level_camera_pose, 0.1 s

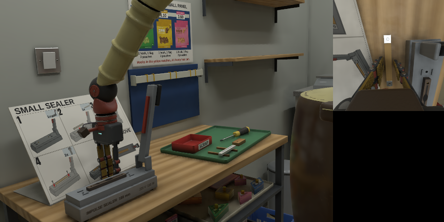R -187 359 910, 1 100 -1, 73 -1 -68, 32. Camera 380, -1 17 99, 100 5 0
R453590477501600499573499432032

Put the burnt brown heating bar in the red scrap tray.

R453585477501600499573499432032
